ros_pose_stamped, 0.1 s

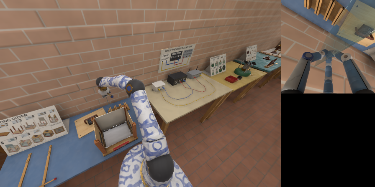R 749 104 1009, 48 1 -88, 1 100 2, 0, tips 0 -8 146, 4 5 146, -6 5 145. Base. Camera 15 112 1616, 66 -35 -67, -47 -88 0
pose: {position: {x: 0.7495, y: 0.1043, z: 1.0095}, orientation: {x: 0.008, y: 0.969, z: 0.006, w: 0.247}}
gripper: {position: 0.0000}
thumb: {thumb_x: 0.0000, thumb_y: -0.0084, thumb_z: 0.1458}
index: {index_x: 0.0040, index_y: 0.0051, index_z: 0.1457}
middle: {middle_x: -0.0060, middle_y: 0.0052, middle_z: 0.1445}
base: {forward: 0.0000, left: 0.0000, turn_left: 0.000}

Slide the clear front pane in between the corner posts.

pose: {position: {x: 0.7465, y: 0.1047, z: 1.0231}, orientation: {x: 0.029, y: 0.969, z: 0.001, w: 0.247}}
gripper: {position: 0.0360}
thumb: {thumb_x: 0.0000, thumb_y: 0.0194, thumb_z: 0.1261}
index: {index_x: -0.0266, index_y: -0.0162, index_z: 0.1139}
middle: {middle_x: 0.0237, middle_y: -0.0141, middle_z: 0.1158}
base: {forward: 0.0000, left: -0.0001, turn_left: 0.000}
